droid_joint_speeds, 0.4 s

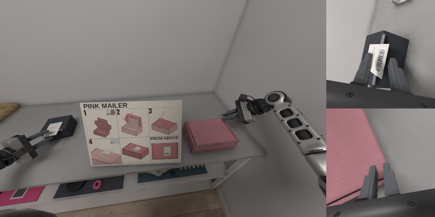R joints 44 35 -27 69 75 -79 -92, 575 -242 124, 26 55 -79, 93 6 35, 12. L joints 138 129 -147 71 -26 36 -2, 329 638 82, 94 0 -34, -33 -17 -93, 29. Torso joints 464. Base. Head 10 42. Camera 122 15 544, 73 13 -67, 17 -98 0

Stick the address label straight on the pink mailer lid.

[0.00, 0.00, 0.00, 0.00, 0.00, 0.00, 0.00, 0.89, -0.01, 0.01, 0.00, 0.02, 0.00, -0.03, 0.01, 1.00, 0.000, 0.000, 0.000, 0.000, 0.00, 0.00]
